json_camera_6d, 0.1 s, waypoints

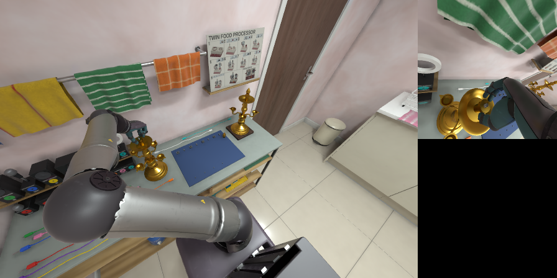R -350 -3 699, 0 69 72, 16 -71 68, 34, tips 15 22 124, 24 71 125, 6 71 125, -10 41 60, -22 40 54. Base. Camera 1655, 0 -68 -74
{"arm": {"position": [-0.350, -0.003, 0.699], "rotation": [-0.987, -0.117, 0.114, 0.163, -0.714, 0.681], "gripper": 0.034, "thumb": [0.015, 0.022, 0.124], "index": [0.024, 0.071, 0.125], "middle": [0.006, 0.071, 0.125], "ring": [-0.010, 0.041, 0.060], "little": [-0.022, 0.040, 0.054]}, "base": [0.000, 0.000, 0.000]}

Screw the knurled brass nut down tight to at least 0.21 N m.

{"arm": {"position": [-0.351, 0.000, 0.699], "rotation": [-0.902, 0.317, -0.294, -0.432, -0.659, 0.616], "gripper": 0.033, "thumb": [0.016, 0.022, 0.124], "index": [0.024, 0.071, 0.125], "middle": [0.006, 0.071, 0.125], "ring": [-0.009, 0.040, 0.064], "little": [-0.021, 0.038, 0.057]}, "base": [0.000, 0.000, 0.000]}
